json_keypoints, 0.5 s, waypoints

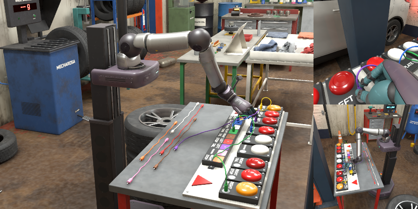R 633 197 68, 51 37 -77, 65 -76 6, 0, tips 24 37 125, 25 54 127, 6 45 63, -10 42 56, -22 42 51. Base. Camera 877 -1640 764, -37 87 -33, 92 38 -2
{"arm": {"points": [571.3, 152.4, 161.4, 626.4, 204.5, 67.9, 639.3, 189.3, 69.1], "thumb": [23.7, 36.7, 124.9], "index": [24.8, 53.7, 126.7], "middle": [6.3, 44.9, 62.6], "ring": [-9.9, 42.3, 55.8], "little": [-21.9, 41.9, 50.7]}, "base": [0.0, 0.0, 0.000]}

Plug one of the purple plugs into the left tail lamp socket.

{"arm": {"points": [570.6, 151.0, 150.5, 624.1, 202.2, 55.5, 637.6, 186.3, 56.8], "thumb": [17.2, 53.2, 118.9], "index": [19.4, 35.6, 119.1], "middle": [6.3, 44.9, 63.0], "ring": [-10.1, 42.5, 55.7], "little": [-21.4, 41.5, 51.0]}, "base": [-0.7, 0.2, 0.000]}
